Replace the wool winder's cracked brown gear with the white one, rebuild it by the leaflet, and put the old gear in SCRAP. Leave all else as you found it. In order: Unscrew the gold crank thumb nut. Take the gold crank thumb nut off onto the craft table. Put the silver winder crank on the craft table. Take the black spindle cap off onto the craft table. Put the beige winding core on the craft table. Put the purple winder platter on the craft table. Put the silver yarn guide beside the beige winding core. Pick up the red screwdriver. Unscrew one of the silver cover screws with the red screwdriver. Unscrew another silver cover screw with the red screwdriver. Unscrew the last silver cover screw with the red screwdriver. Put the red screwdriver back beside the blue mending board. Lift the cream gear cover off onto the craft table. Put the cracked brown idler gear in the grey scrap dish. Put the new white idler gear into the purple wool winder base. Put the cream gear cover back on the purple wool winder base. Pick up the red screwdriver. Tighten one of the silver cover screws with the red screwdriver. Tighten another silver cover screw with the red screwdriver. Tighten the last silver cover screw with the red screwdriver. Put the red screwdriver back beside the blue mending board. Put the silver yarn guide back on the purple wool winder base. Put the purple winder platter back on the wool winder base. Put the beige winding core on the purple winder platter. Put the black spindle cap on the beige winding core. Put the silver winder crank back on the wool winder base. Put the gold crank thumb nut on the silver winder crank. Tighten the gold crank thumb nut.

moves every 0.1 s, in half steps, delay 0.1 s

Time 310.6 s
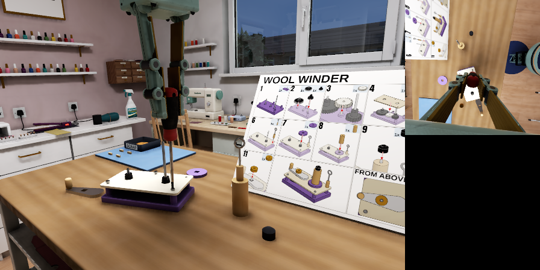C512 R483512374500600500439500420031e447335309

R500500502500418500500
R500500502500418500500
R500500502500418500500
R500500502500418500500
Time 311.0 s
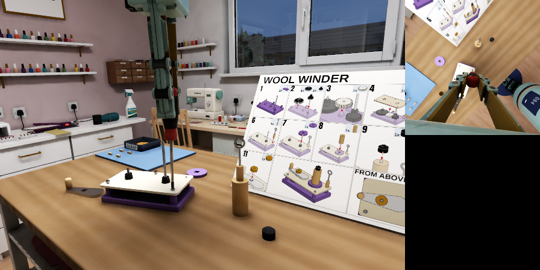C512 R483512375500600500496500400031e447336310

R498500502500418500500
R498500502500418500500
R498500502500418500500
R498498500500418500500
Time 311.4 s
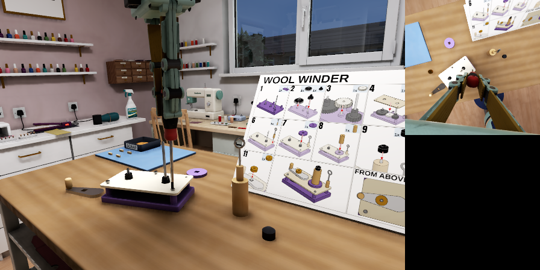C512 R482512375500600500554500416031e447336310

R498500500500418500500
R498500500500418500500
R498500502500418500500
R498498500500418500500
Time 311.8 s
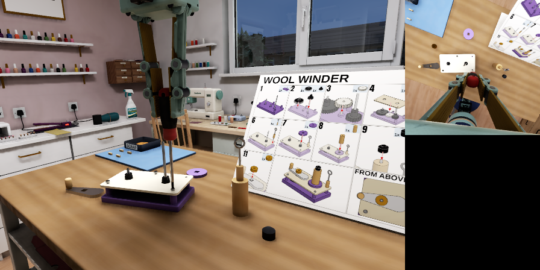C512 R482512375500600500593500462031e447336310

R498500500500418500500
R498500500500418500500
R498500500500418500500
R498498498500418500500
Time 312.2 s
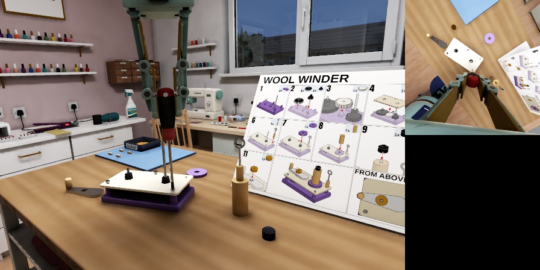C512 R482512375500600500598500522031e447336310

R498498498500418500500
R498500498500418500500
R498500498500418500500
R498500498500418500500
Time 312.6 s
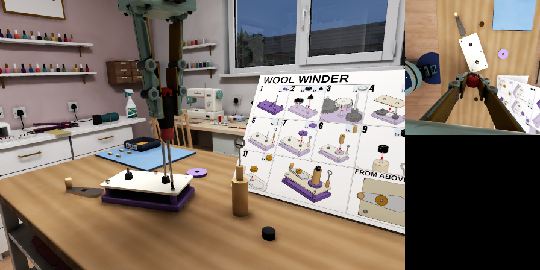C512 R481512375500600500567500574031e447335310

R500500498500428500500
R500504500500458500500
R500506500500496500500
R500504502500540500500
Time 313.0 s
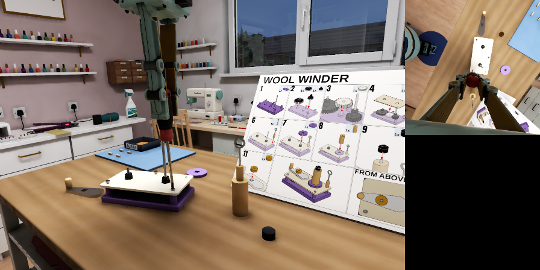C512 R481512375500600500532500595031e446335309

R502504502500570500500
R502504502500582500500
R502504502500584500500
R502504502500584500500
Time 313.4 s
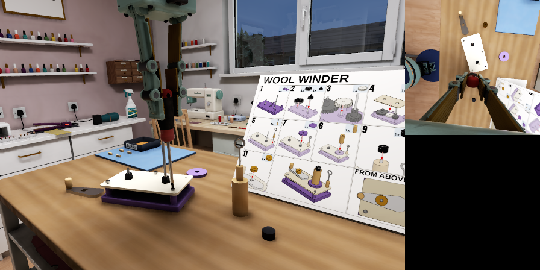C512 R481512375500600500573500569031e447336310

R502504502500584500500
R502504500500584500500
R502504500500584500500
R502504500500584500500
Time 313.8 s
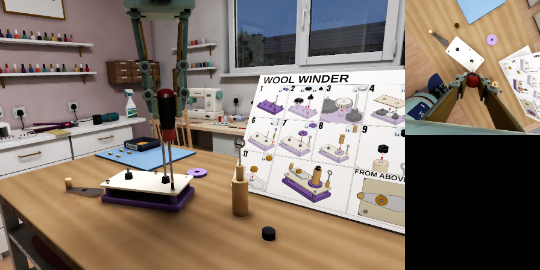C512 R482512376500600500599500515031e447336310

R502504500500584500500
R502504498500586500500
R502504498500584500500
R502504498500584500500
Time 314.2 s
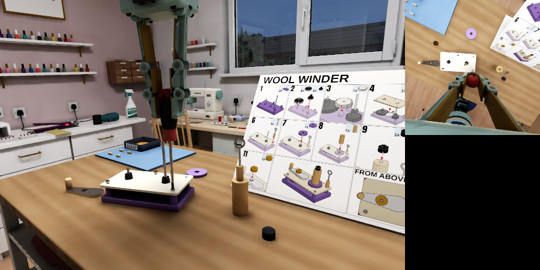C512 R482512375500600500589500455031e447336310

R502504500500584500500
R500504498500586500500
R500504498500584500500
R500504498500584500500
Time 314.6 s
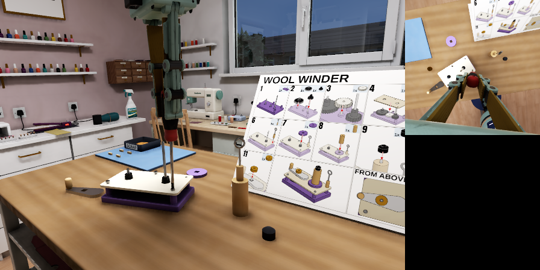C512 R483512375500600500547500412031e447336310

R502504498500584502500
R502504496500584502500
R500504496500584500500
R498504496500584500500
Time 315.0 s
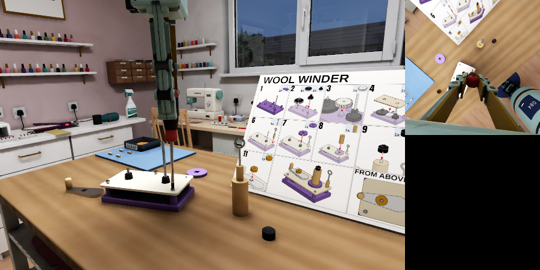C512 R483512375500600500488500401031e448336310

R498504498500584500500
R500504498500584500500
R500504498500584500500
R500504498500584500500
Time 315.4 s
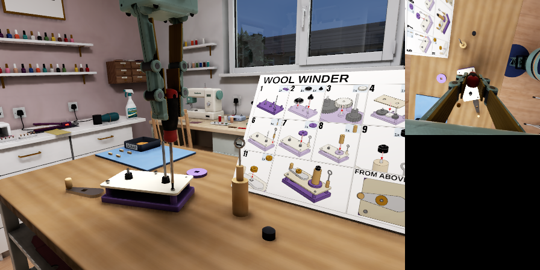C512 R482512374500600500433500425031e447336310

R498504498500584500500
R498504498500586500500
R498504498500584500500
R498504498500584500500
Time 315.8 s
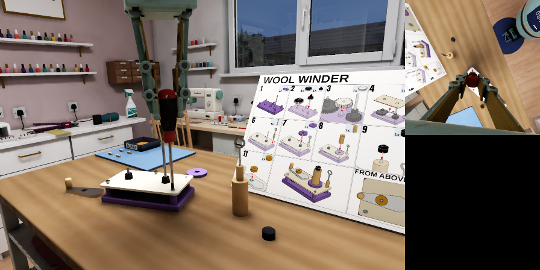C512 R482512374500600500403500478031e447336310

R498504500500584500500
R498504500500570500500
R500504500500538500500
hold
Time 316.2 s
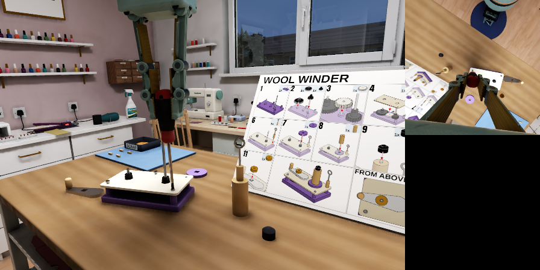C512 R482512374500600500405500530031e447335309

hold
R500500500
R500496500500496500500
R502496500500468500500
R502496500500436500500
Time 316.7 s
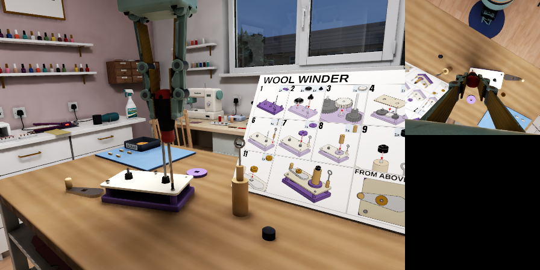C512 R482512374500600500405500530031e447335309

R502500502500420500500
R502500500500418500500
R502500500500420500500
R502498502500420500500
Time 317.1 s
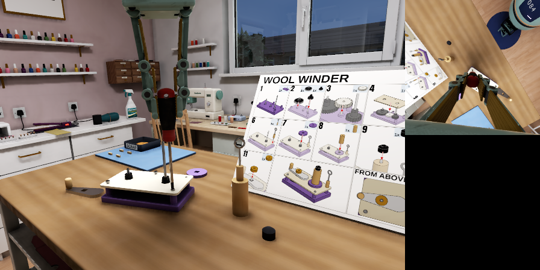C512 R482512374500600500403500477031e447335309

R502498502500420500500
R502500502500418500500
R502500502500418500500
R500500502500420500500
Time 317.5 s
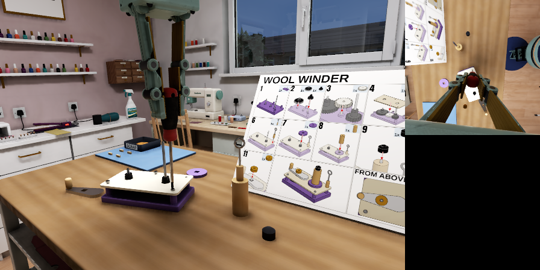C512 R483512374500600500432500426031e447335309

R500500502500420500500
R500500502500418500500
R500500502500416500500
R500500502500414500500
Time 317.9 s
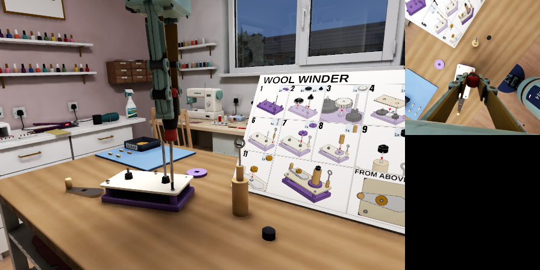C512 R483512375500600500486500401031e447336309

R498500502500414500500
R498500502500416500500
R498500502500416500500
R498500502500416500500
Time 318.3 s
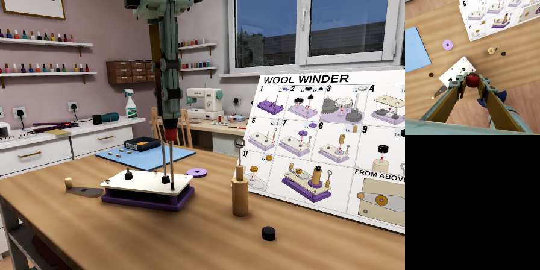C512 R482512375500600500548500412031e447336310

R498498502500416500500
R498498500500416500500
R498502500500438500500
R498506500500472500500
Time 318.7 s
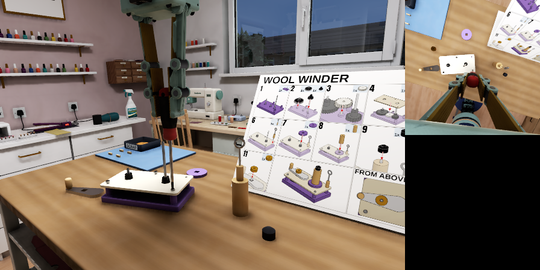C512 R482512376500600500590500457031e447336310

R500506500500516500500
R502504498500556500500
R502504498500578500500
R502504500498584500500
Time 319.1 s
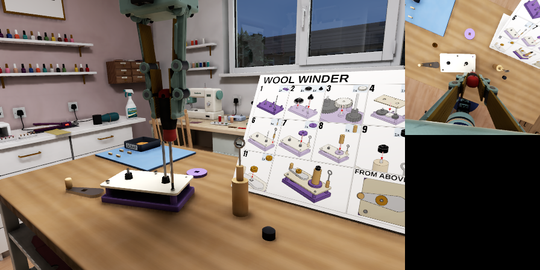C512 R482512375500600500588500452031e447336310

R502504500498586500500
R502504498500586502500
R502504496500584500500
R500504496500584500500
